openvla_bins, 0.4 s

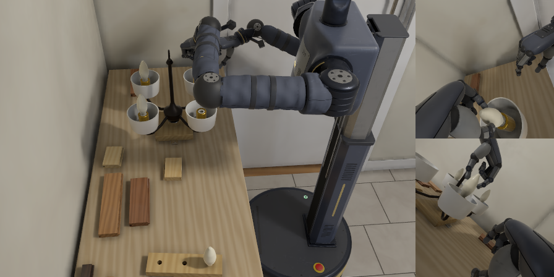R 28 -308 1668, -48 77 42, -77 -14 -63, 32, tips 15 14 124, 15 79 126, 6 44 74, -10 40 66, -21 39 60. L -39 -275 1486, 0 72 69, 55 58 -61, 15, tips 14 -26 124, 16 -67 125, 7 -45 70, -10 -42 62, -22 -41 56. Base. Camera 1894, 0 -72 -69

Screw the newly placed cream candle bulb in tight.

128 128 128 128 128 128 85 128 128 128 128 128 128 128 128 128 128 128 128 128 128 128 128 128 128 128 128 128 0 126 120 126 130 137 126 128 128 128 128 128 128 128 128 128 128 128 128
